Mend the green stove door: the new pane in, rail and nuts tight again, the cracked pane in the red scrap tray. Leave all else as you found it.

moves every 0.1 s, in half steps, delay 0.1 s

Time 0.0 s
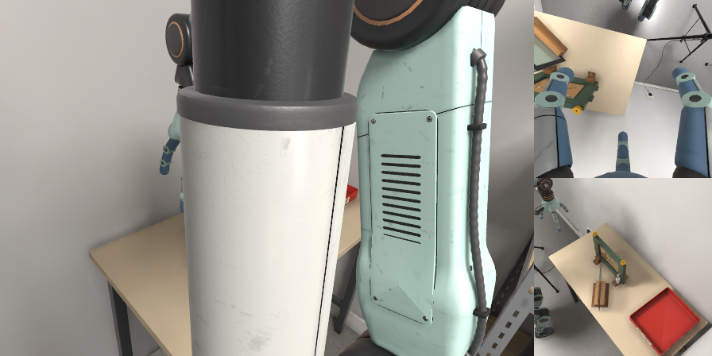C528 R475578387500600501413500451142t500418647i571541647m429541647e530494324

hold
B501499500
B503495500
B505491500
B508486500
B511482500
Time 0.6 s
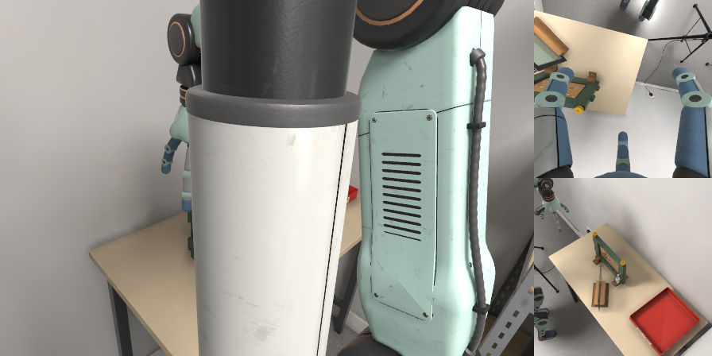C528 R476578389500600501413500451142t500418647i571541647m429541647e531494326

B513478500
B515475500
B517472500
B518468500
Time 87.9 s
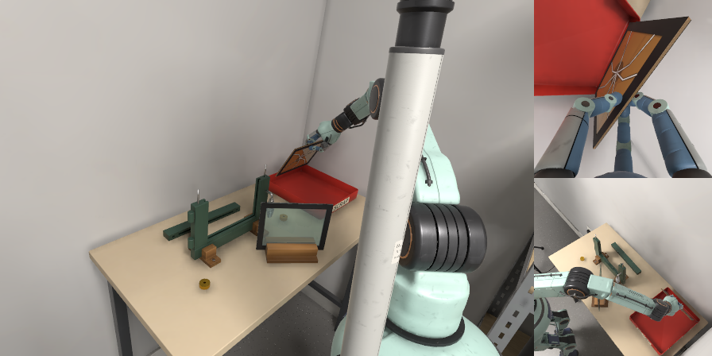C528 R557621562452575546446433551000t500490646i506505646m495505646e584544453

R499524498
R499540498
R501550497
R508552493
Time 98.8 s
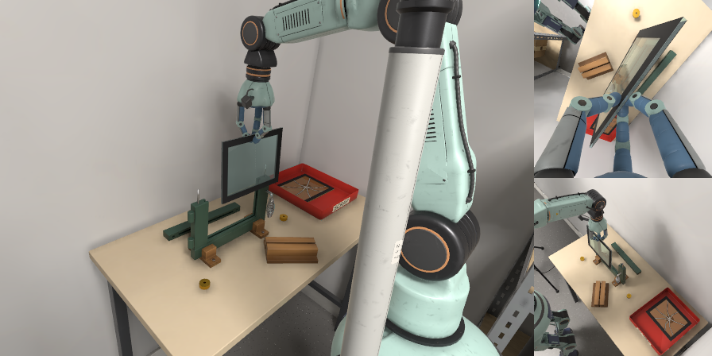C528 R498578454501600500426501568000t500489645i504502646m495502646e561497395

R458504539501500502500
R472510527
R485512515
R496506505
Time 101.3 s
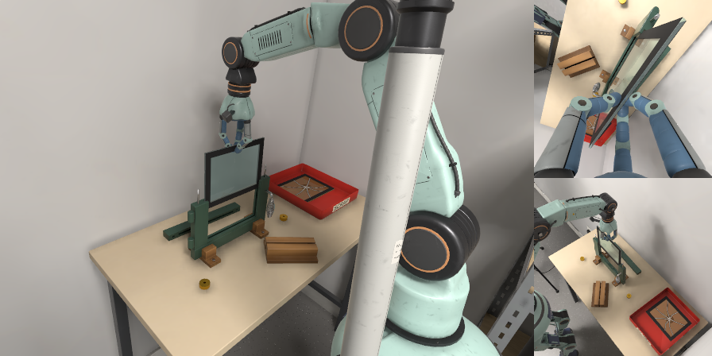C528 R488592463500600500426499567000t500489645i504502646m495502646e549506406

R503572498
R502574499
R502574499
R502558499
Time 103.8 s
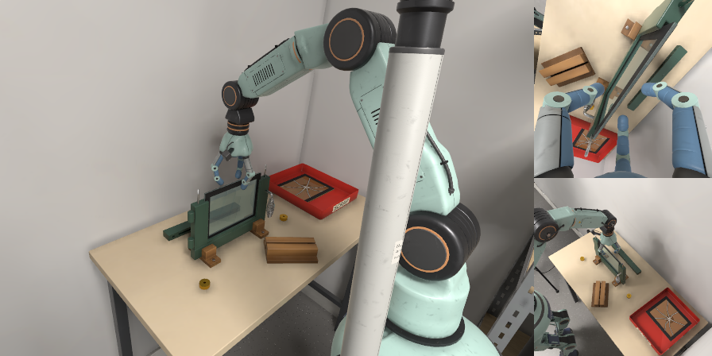C528 R489614463500600500426500567062t500461646i534519647m466519646e544511411

R500472500
R500486500
R500496500
hold
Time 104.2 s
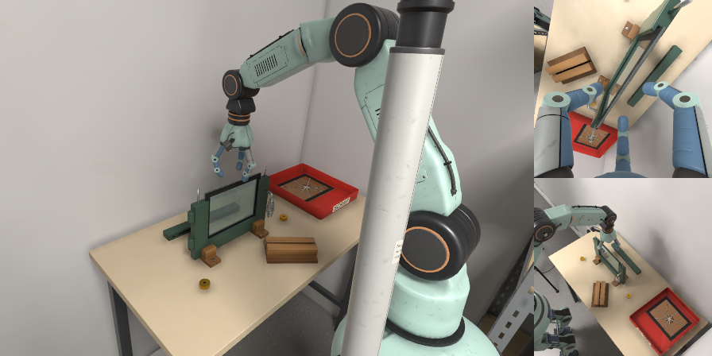C528 R489609463500600500426500567064t500460646i535520647m466520646e546509409

hold
hold
B503505500
B508512500
B513520500
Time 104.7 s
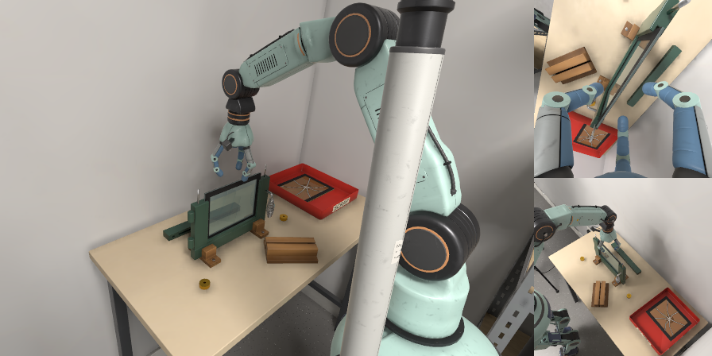C528 R488609463499600500426499567064t500460646i535520647m466520646e545509409

B517526500
B519529500
B519528501
B516524501
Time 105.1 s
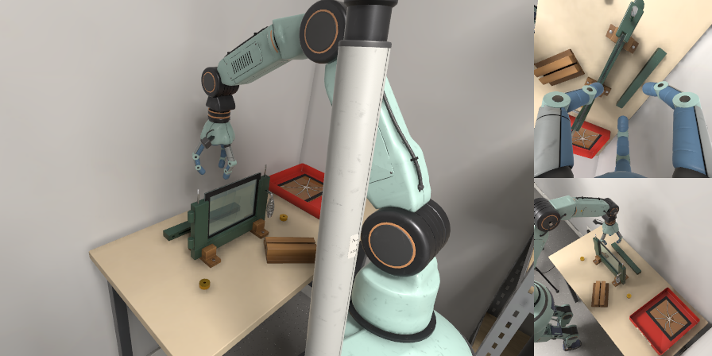C528 R474609463500600500426500567064t500460646i535520647m466520646e532509410

B511517500
B505509500
hold
hold
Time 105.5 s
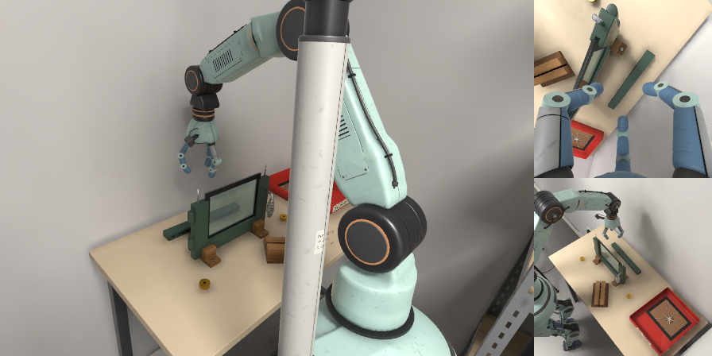C528 R465609464500600500426500567064t500460646i535520647m466520646e523509411

hold
hold
hold
hold
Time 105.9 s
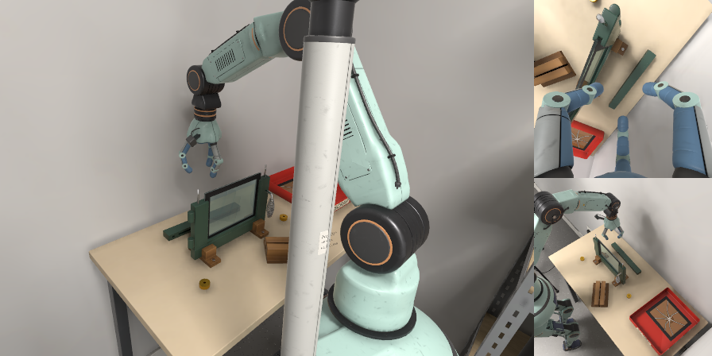C528 R466609464500600500426500567064t500460646i535520647m466520646e523509410

R500502500
R494508501
R483520503
R468538504500502500500
R456554506500504500500
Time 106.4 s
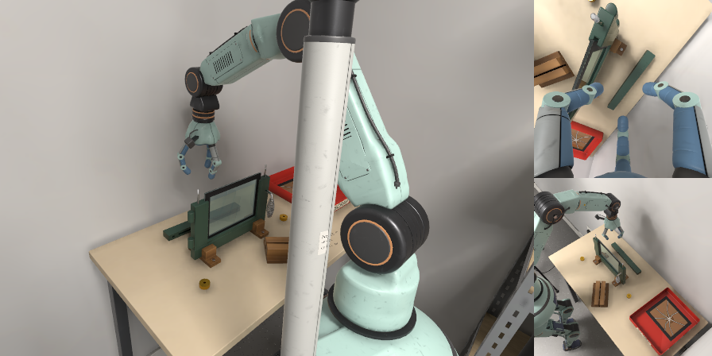C528 R465611464500600500426500567064t500460646i535520647m466520646e521511412

R447568507
R444574506500502500500
R450580505500504500500
R459584504
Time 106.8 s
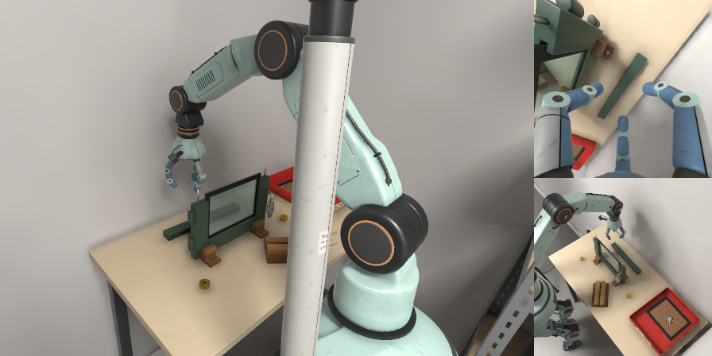C528 R453625465501600500427501568064t500460646i535520647m466520646e511521417

R468586504501502502500
R474584503
R480584502501502502500
R488584502
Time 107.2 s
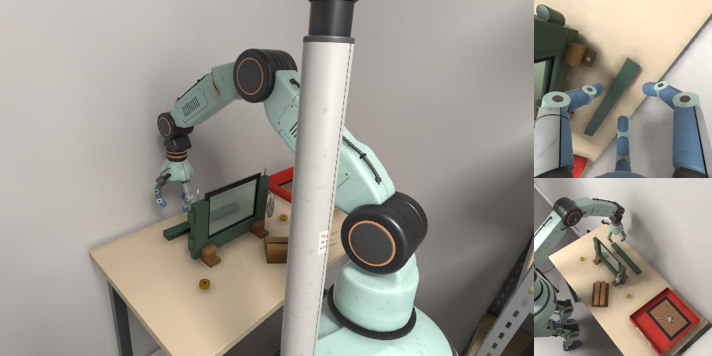C528 R446644466501600500428501570064t500460646i535520647m466520646e502534422

R494580501
R500572500
R500554500
R500536500
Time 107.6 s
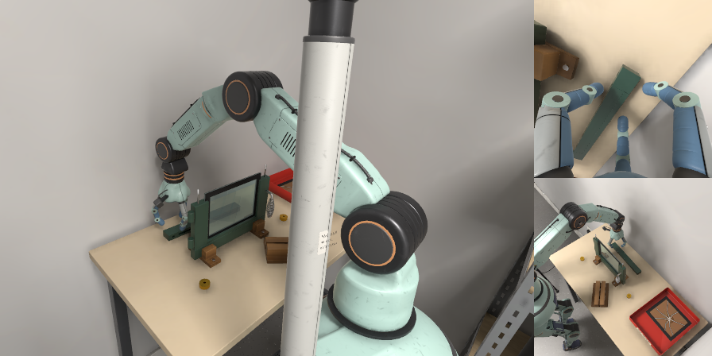C528 R444661466500600500429501570064t500460646i535520647m466520646e497546425

R500524500
R502518499
R502510499
hold
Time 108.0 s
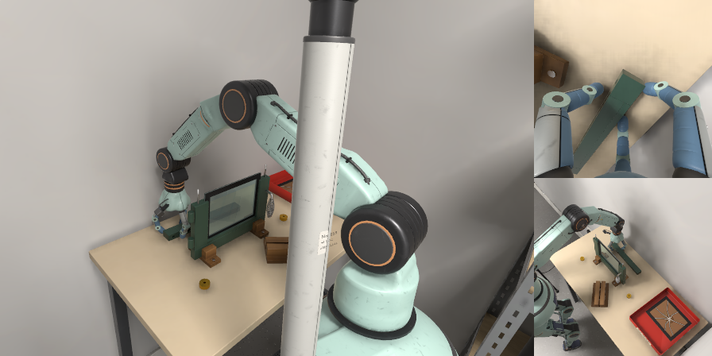C528 R444668466500600500429500570064t500460646i535520647m466520646e496550426

R500500500
Rt500511500i490494500m510494500
hold
Rt500512500i489494500m507496500
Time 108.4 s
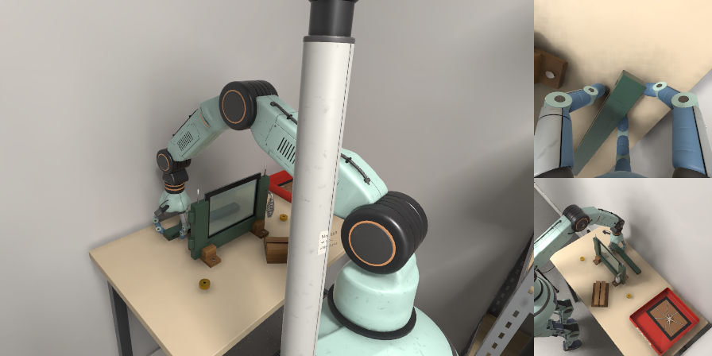C528 R444668466500600500429500570055t500466646i531518647m469518647e496550426

Rt500502500i498498499m501499499
Rt500507497i490493496m510493496
Rt500519491i476485486m525484487
Rt500529484i465478476m536478476
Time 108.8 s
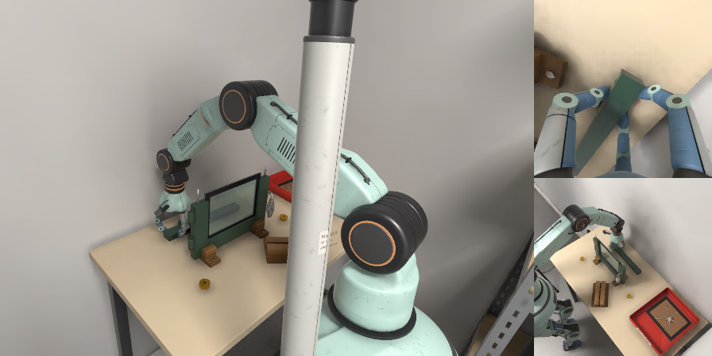C528 R444668466500600500429500570041t500471646i523515645m476516645e496550426

Ri471480479m528480480
Rt500533483i482479486m518479486
Rt500532484i490479490m509479491
Ri490478490m509478491
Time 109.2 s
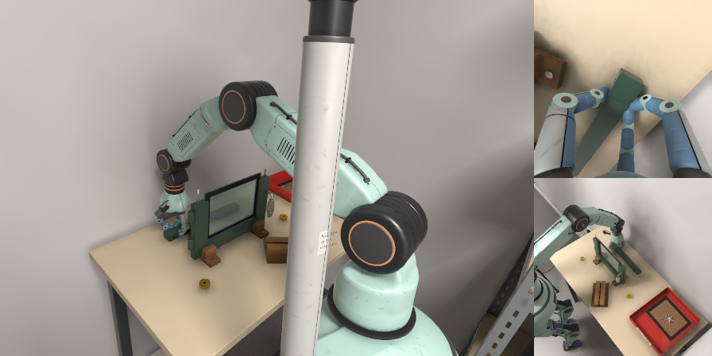C528 R444668466500600500429500570022t500472645i506513639m494513639e496550426

hold
Rt500533483i492477490m508478490
hold
Rt500533483i495478491m505478491
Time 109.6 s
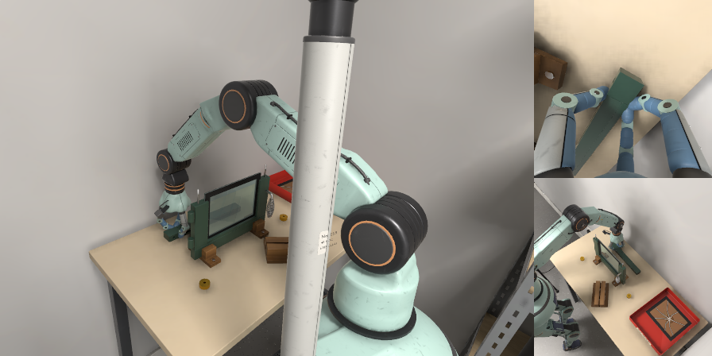C528 R444668466500600500429500570022t500470646i506512640m494512640e496550426

R495500496t500531485i499479494m502479494
R489500488t500529486i502479495m499480495
R477500476i504480496m497481496
R466500464t500528487i506480497m496481497
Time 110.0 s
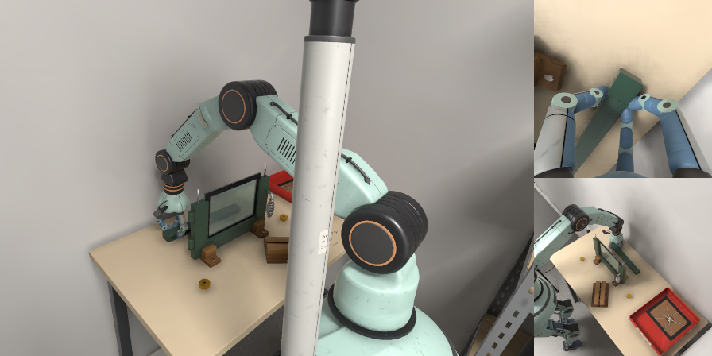C528 R443668465500600500429499570022t500470646i506512640m492511641e495550426

R458500453i507480497m495482497
R453500448499502498500t500527488i508481498m495482498
R449500446m495482497
R448500444
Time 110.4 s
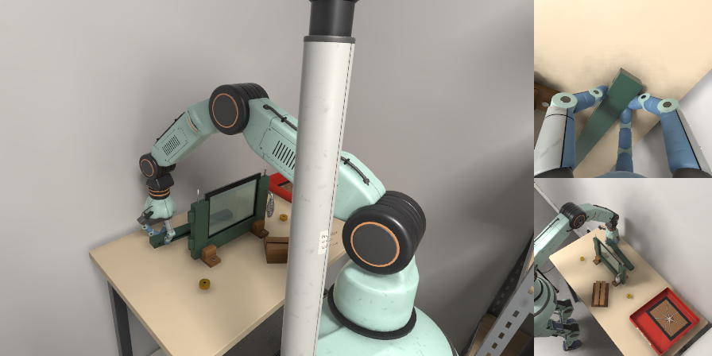C528 R434668456500600500429500571023t500469646i507511641m490511642e491551421

R450500443498502501500i507482498m497483497
R450500443
R448500444
R448500444500502500500
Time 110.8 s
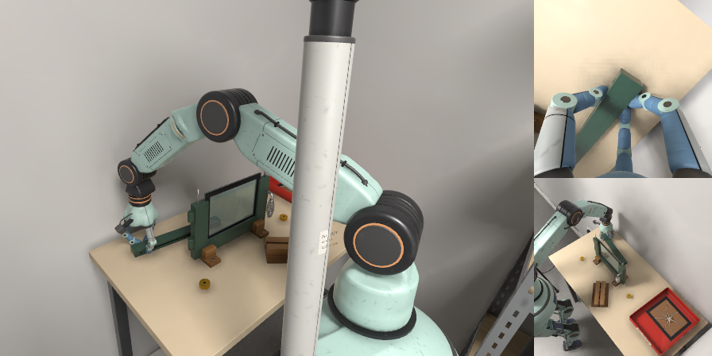C528 R424668444500600500430500571024t500469646i508511642m488510643e486553415

R451498445
R451500445
R448500444497502499500
R448498444
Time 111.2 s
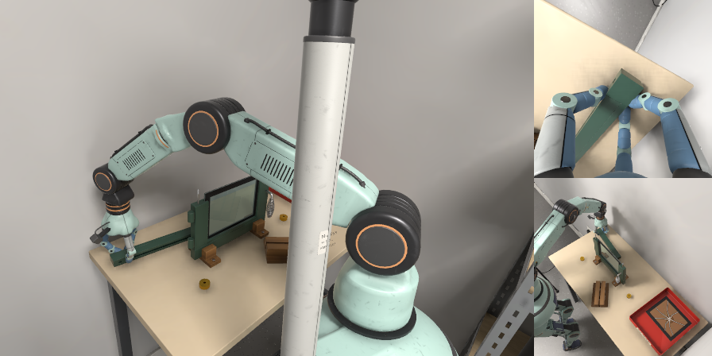C528 R414668433500600501430499572025t500469646i508511642m488510643e481557408

R451498445
R451498445i507482498m499484496
R457500451500502500500
R462500460
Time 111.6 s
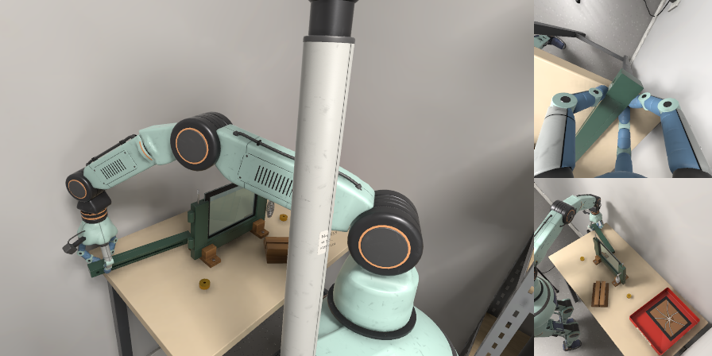C528 R403668422500600500431500572025t500469646i509512642m488510643e476563401

R473498472
R482498480498500501500
hold
R496498493
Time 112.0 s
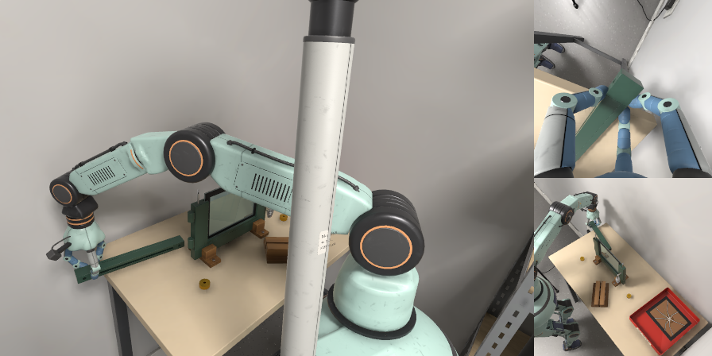C528 R399668417500600501432500573025t500469646i509512642m488510643e474567397

hold
hold
hold
R500498500504500503500
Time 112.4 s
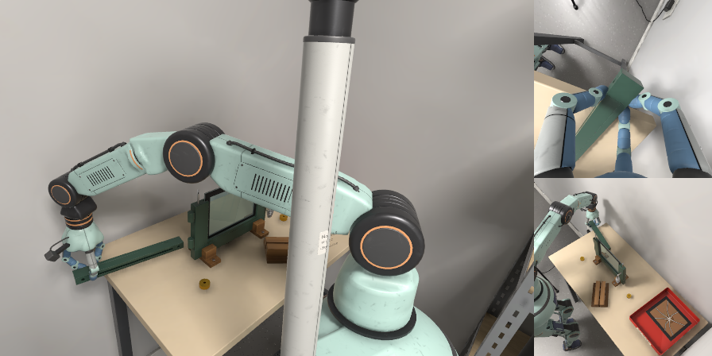C528 R398668416500600500432500573025t500469646i509512642m488510643e474568397

R499496498509500509500
R500492496516498512500
R503490494522498515500
R504490491526500518500
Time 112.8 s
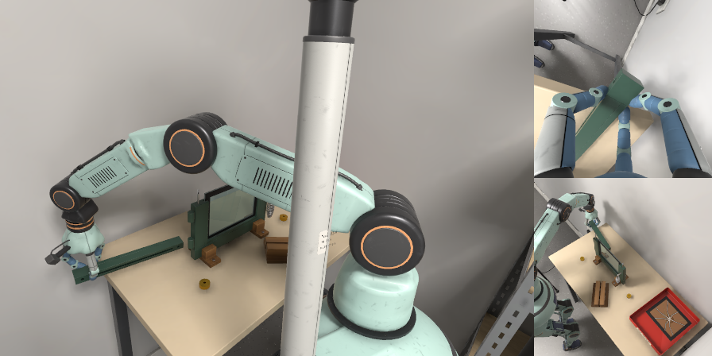C528 R398667416493599509432488573025t500469646i509512643m487510643e475562395

R503488489528500521500
R502488487528500521500
R502490487525500520500
R502490487523498517500
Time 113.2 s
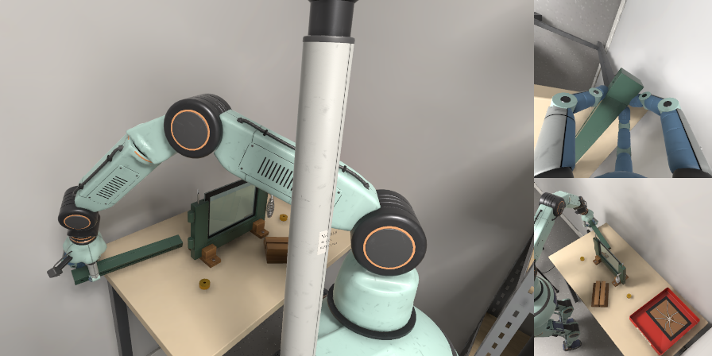C528 R399666415478593529436464568026t500469646i510512643m487510643e477551390

R504492491522498515500
R504492491523500517500
R504492491523500517500
R506494490524500519500
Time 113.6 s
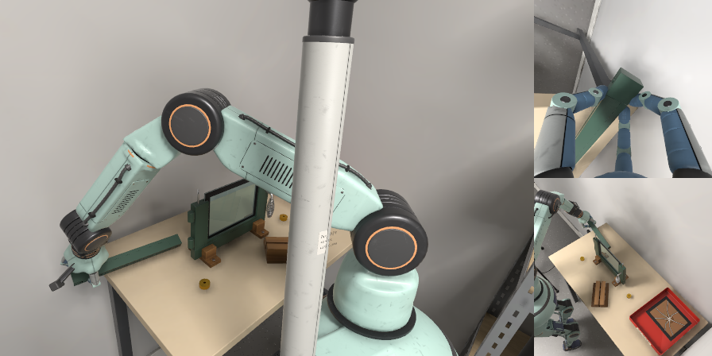C528 R399665413467584543441445560026t500469646i510511643m487510643e477548385

R506494490525500520500
R508496489528500521500
R508496489530500520500
R508496489531500522500
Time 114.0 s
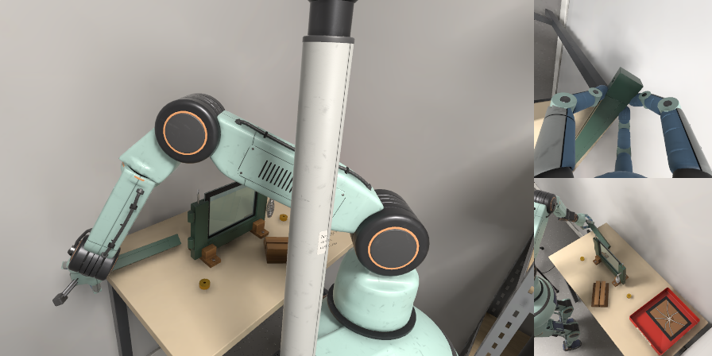C528 R400664411455568558451427547026t500468646i511511643m487510643e475549380

R509498491529500523500
R508498489529500523500
R509500491528500521500
R509500491527500519500
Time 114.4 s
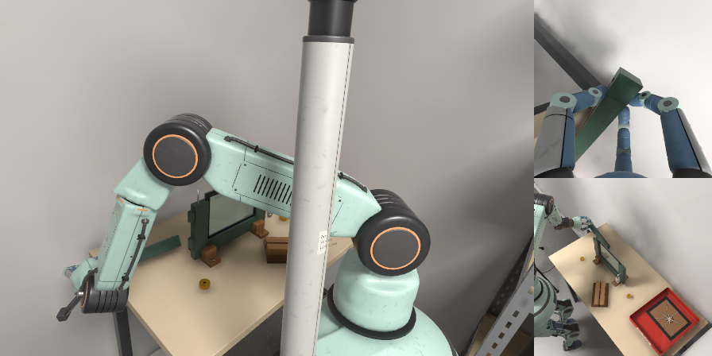C528 R401664409445545570466411530026t500468647i510510643m487509643e472556374

R507500492525500516500
R506500494518500513500
R506500494515500510500t500522492i503490499m503493497
Rt500508498i501497500m500496499
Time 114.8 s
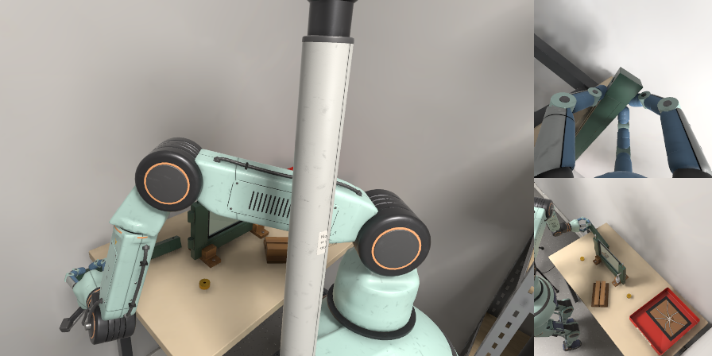C528 R402664408440527576477404516026t500468647i510510642m487509643e470566370

Rt500499500i501501500m499501500
Rt500497500i503502500m497502500
Rt500497499i505503500m495503500
Rt500487499i523511503m479511503
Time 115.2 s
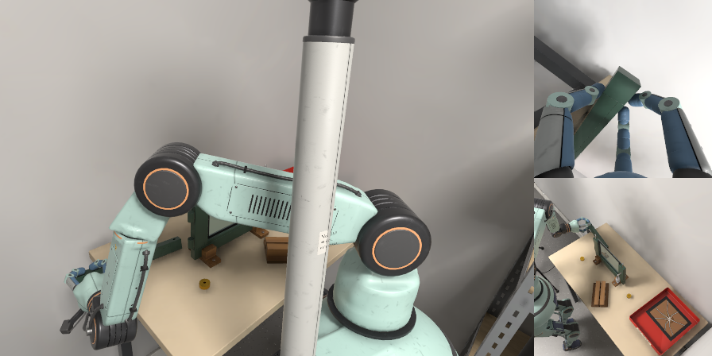C528 R402664407440524576478403514032t500461647i511511642m485510643e469568369

Rt500488499i523510504m479511503
R501500502500500500500t500489499i520508503m483509502
Rt500500499m491505501
R500502500t500507500i505501500
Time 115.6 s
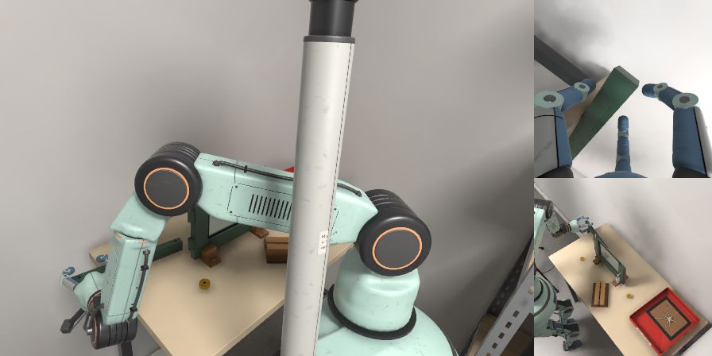C528 R403663408440524576478403513072t500448646i534521646m465520646e469568370

hold
Ri502500500
R502500499m499500500
R504500495495500496500
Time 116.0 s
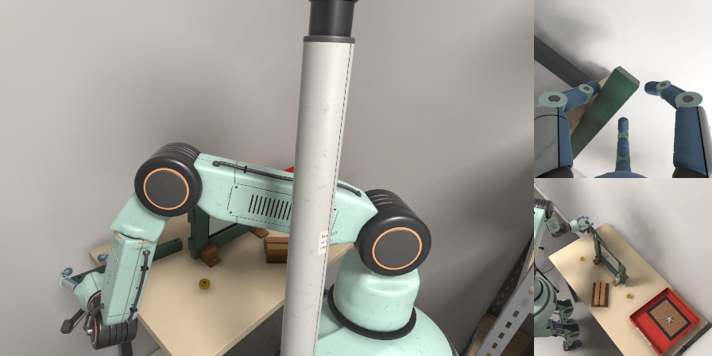C528 R403664408440524576478403513071t500456646i537522646m463522647e469568370

R507498492489500492500
R509494488483500489500
R510490485479502487500
R510486485475502484500
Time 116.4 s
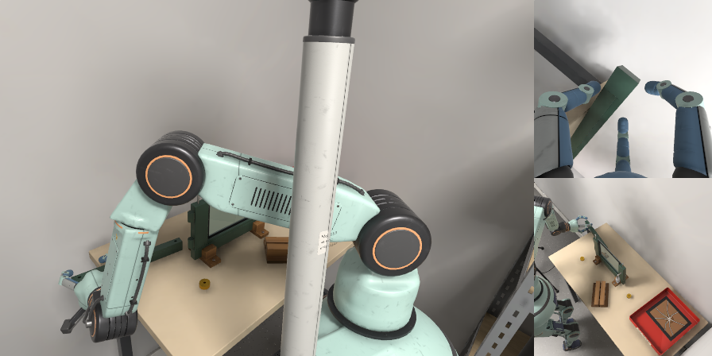C528 R404663405442535574472407522072t500456646i538522646m462522647e470563370

R511482487473502481500
R510478490470502480500
R508478493470502480500
R507476496470502480500
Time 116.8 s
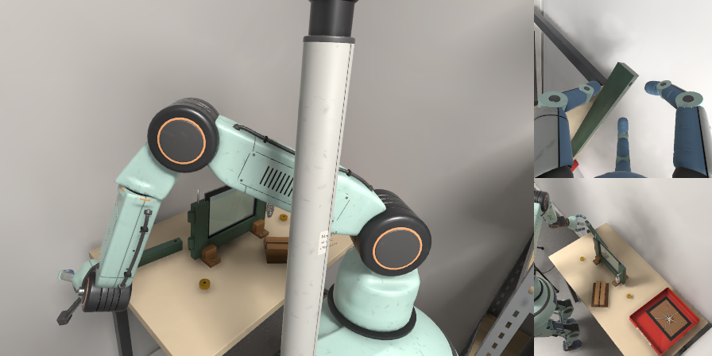C528 R407660402450557565460418541072t500456646i538522646m462522647e475548371

R504474500470502480500t500505500i496498500m504498500
R503474505470502480500
R503474510470502480500t500505500m504498500
R501476511473502481500t500505500i496498500m504497500
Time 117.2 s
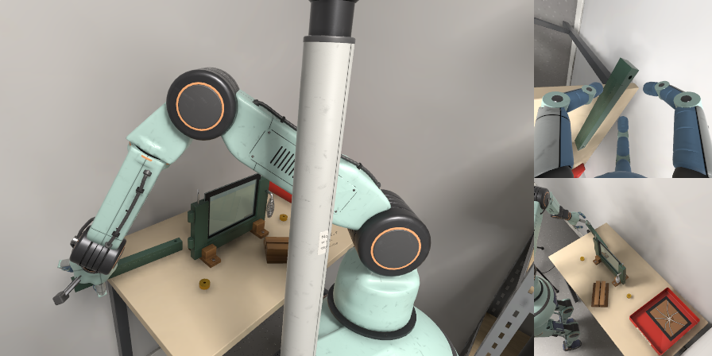C528 R409655403461577551449436558065t500460646i535520646m465520647e481537376

R499480514474502482500t500505500i496498500m504497500
R498484517476502481500t500501500i499500500m501499500
R500484521476502481500t500506499i492495499m509495498
R499488523474502482500t500501500i498499500m501500500
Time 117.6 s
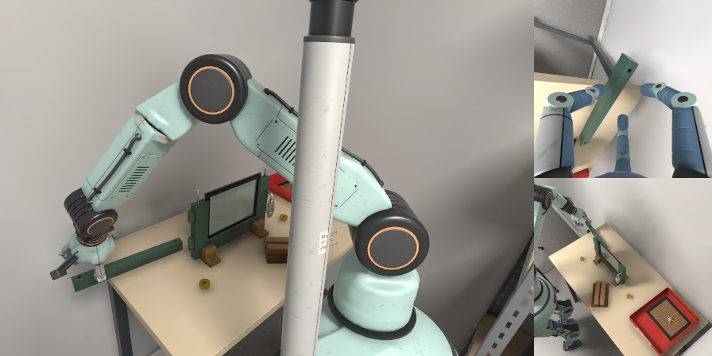C528 R409651405473590535443455569057t500464646i532519646m468518647e485532382

R499492528474502482500t500507499i492495498m508495498
R500496532472502479500t500498501i502501501m498502501
R499500535472500479500
R498506538473500481500
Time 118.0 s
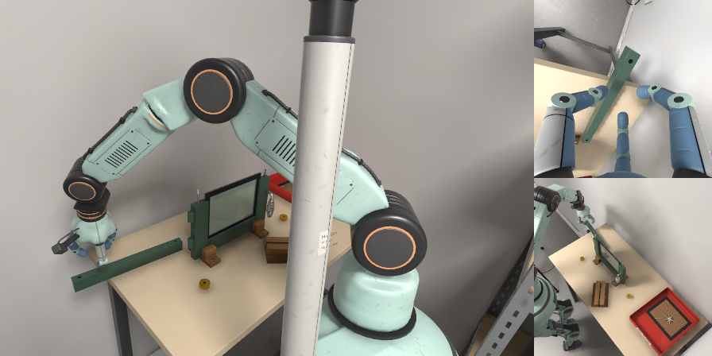C528 R409649412487598517439479576048t500467646i528516646m473516646e485535390

R499510535477502483500
R498510529482502487500m499500500
R498508522488500491500
R501506513
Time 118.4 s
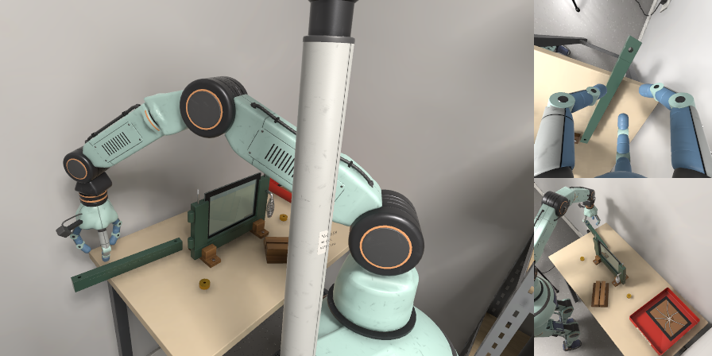C528 R409651418499600502438498579053t500465647i530517647m470518647e482544398

R502502503497500499500
hold
hold
hold
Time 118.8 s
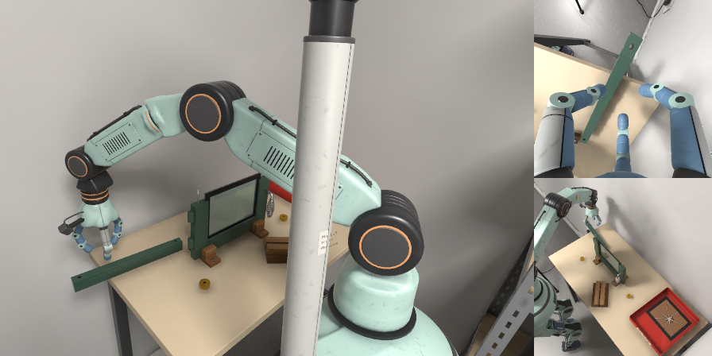C528 R409651419500600499438500579053t500465647i530517647m470517647e481547399

B498498500
B494491500
B489483500
B484476500
B481472499
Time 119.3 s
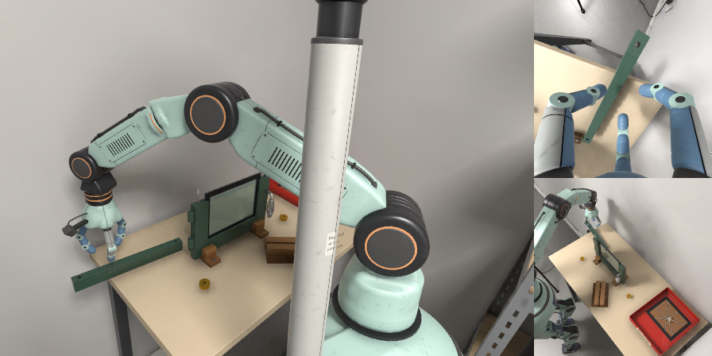C528 R413652419500600500438501579053t500465647i530517647m470517647e486547399

B480472499
B482475500
B487481500
B493489500
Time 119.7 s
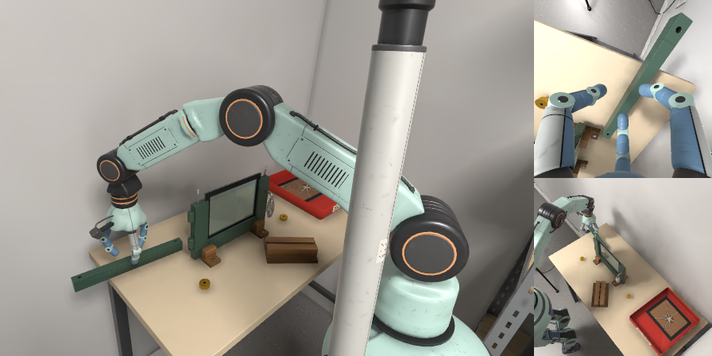C528 R428651418500600500438500579053t500465647i530517647m470517647e500546398

hold
hold
hold
hold
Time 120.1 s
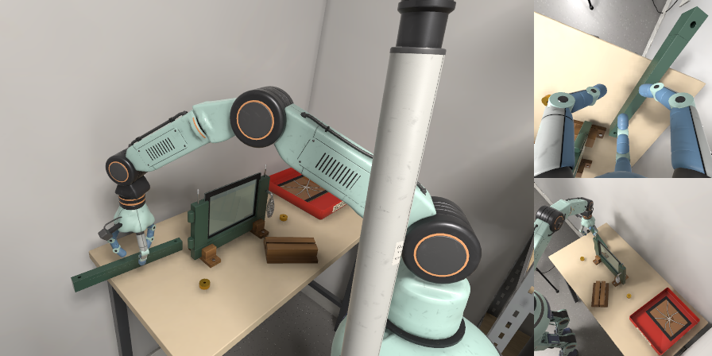C528 R431651418500600500438500579053t500465647i530517647m470517647e504546397

hold
hold
hold
R493506508
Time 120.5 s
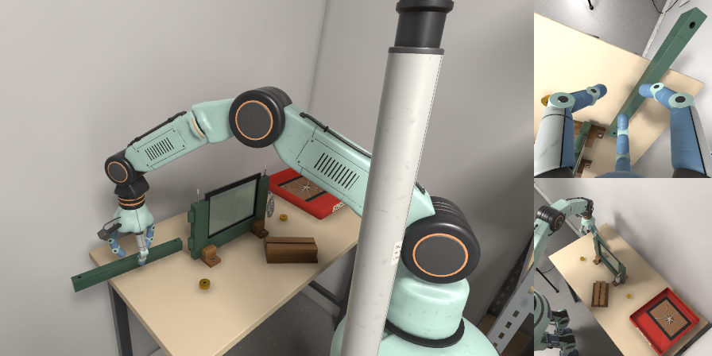C528 R431651418500600500438500579053t500465647i530517647m470517647e503546397

R486512517500498500500
R475520530500494500500
R469524538500494500500
R474522531500496500500
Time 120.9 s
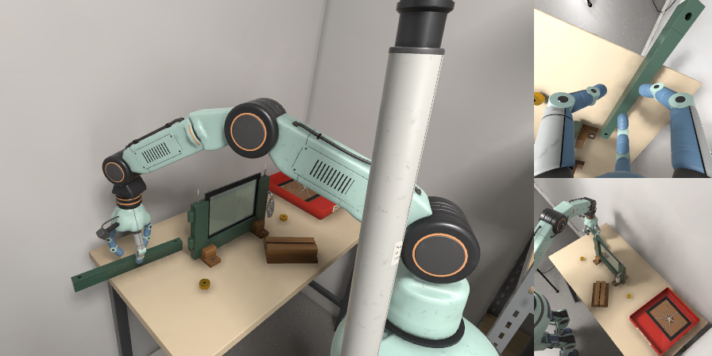C528 R427655422500600500436501577053t500465647i530517647m470517647e502553399

R482514521501496502500
R491506512
hold
hold
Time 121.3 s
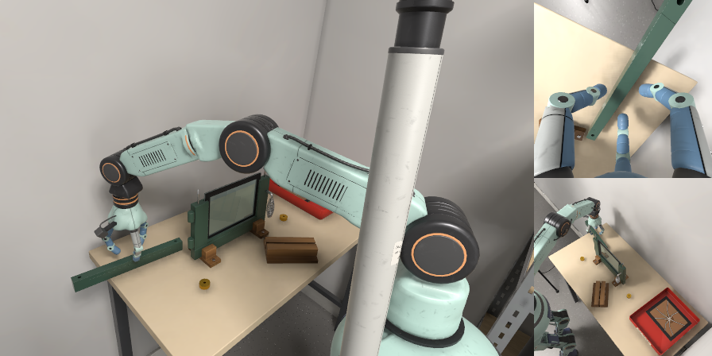C528 R424657426500600500435500576053t500465647i530517647m470517647e499562401

hold
R498510501t500501500i499499500m501499500
R499522503
R499534503500498500500
R499540503t500507500i495497500m505497500
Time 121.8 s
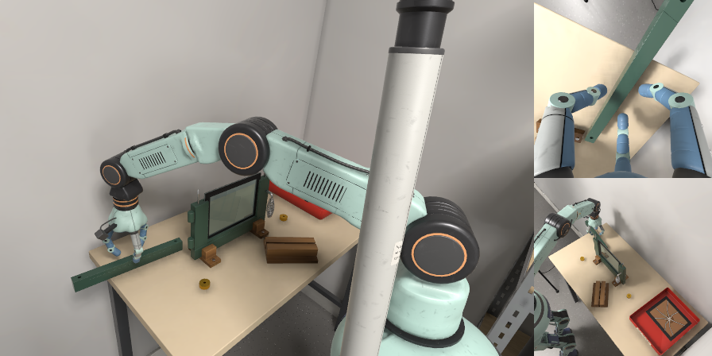C528 R424659427500600500435500576052t500466647i530517647m471517647e499563401

R500536500t500513500i489494500m511494500
R500524500t500513500i489494500
R500512500i489494500m511494500
Rt500507497i491495496m508495496
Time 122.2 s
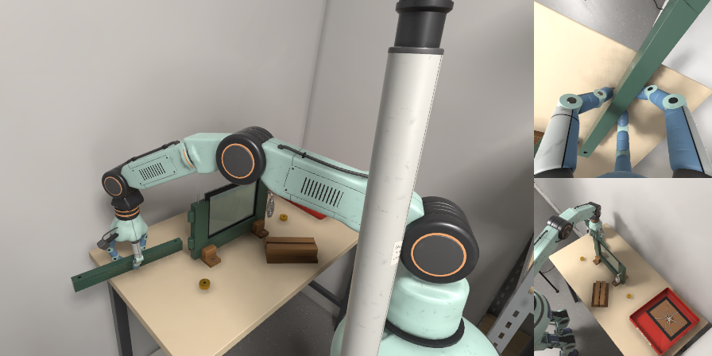C528 R423667427500600500434500575033t500476647i521512647m479512647e498569401

Rt500517491i482489488m518489488
Rt500526484i474483479m526483479
Rt500527484i479483483m521484483
R498494501t500529484i487482489m513483489
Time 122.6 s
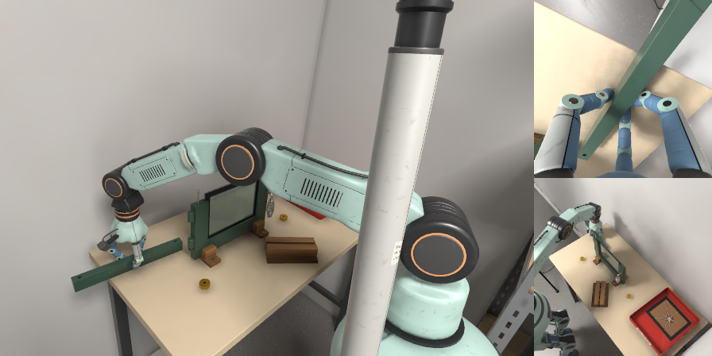C528 R423667427500600500434500575015t500478646i507510641m492510641e498569401

R500490500t500528485i490482491m511482491
R499486498t500527485i490481490m510481490
R499482498t500528484i490480489
R500476500
